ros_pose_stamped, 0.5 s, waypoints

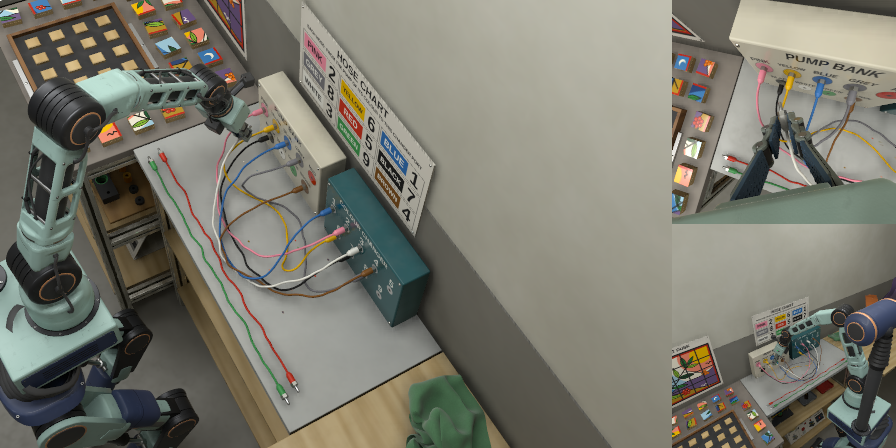R 558 158 175, 37 18 -91, 41 -91 -1, 14. Base. Camera -12 -875 1543, 37 42 -83, 81 -58 6
pose: {position: {x: 0.5585, y: 0.1580, z: 0.1746}, orientation: {x: -0.956, y: -0.206, z: -0.203, w: 0.052}}
gripper: {position: 0.0144}
base: {forward: 0.0000, left: 0.0000, turn_left: 0.000}

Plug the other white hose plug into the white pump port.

pose: {position: {x: 0.6003, y: 0.1412, z: 0.0870}, orientation: {x: -0.977, y: 0.021, z: -0.214, w: -0.002}}
gripper: {position: 0.0071}
